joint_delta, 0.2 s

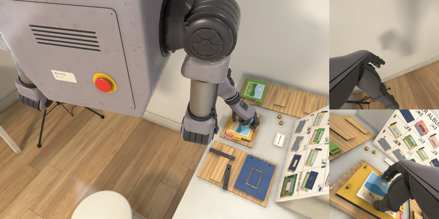R joints 1 -2 73 -40 -84 110, 374 -363 773, 1 -2 -100, -20 -98 2, 61, tips 14 9 124, 24 84 125, 5 87 125, -12 42 56, -28 39 51. L joints 0 21 100 19 -62 4, 487 386 893, 0 0 -100, -100 0 0, 96, tips 15 12 123, 26 -105 124, 5 -106 125, -16 -106 122, -40 -102 103. Torso joints 644. Base. Camera -388 -273 1619, 65 23 -73, 28 -96 -5

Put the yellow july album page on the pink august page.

R500500501500499500485t501507500i500498500m500497500r500500502l500500502 B500500500
